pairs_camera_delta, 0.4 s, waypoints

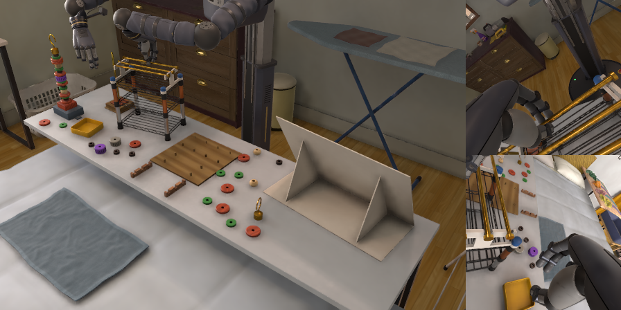R -549 -358 1767, 0 82 57, 41 52 -75, 27, tips 15 26 124, 24 68 125, 6 68 125, -10 40 66, -21 39 60. L -327 -370 1777, 0 82 57, -44 51 -74, 4, tips 15 -38 124, 24 -57 125, 6 -56 125, -10 -42 57, -22 -41 53. Base. Camera 982, 0 -82 -57

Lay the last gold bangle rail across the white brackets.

R: position x=+0 y=+0 z=-1 grip=-1 thumb thumb_x=+0 thumb_y=+1 thumb_z=+0 index index_x=+0 index_y=+0 index_z=+0 middle middle_x=+0 middle_y=+0 middle_z=+0 ring ring_x=+0 ring_y=+0 ring_z=+0 little little_x=-1 little_y=+0 little_z=+0 | L: position x=+0 y=+6 z=+4 rotation rx=+0.0 ry=-0.1 rz=+0.0 grip=-4 thumb thumb_x=+0 thumb_y=-5 thumb_z=-1 index index_x=-1 index_y=+2 index_z=-1 middle middle_x=+0 middle_y=+3 middle_z=-1 ring ring_x=+0 ring_y=+0 ring_z=+0 little little_x=+0 little_y=+0 little_z=+0 | base forward=+0 left=+0 turn_left=+0.0
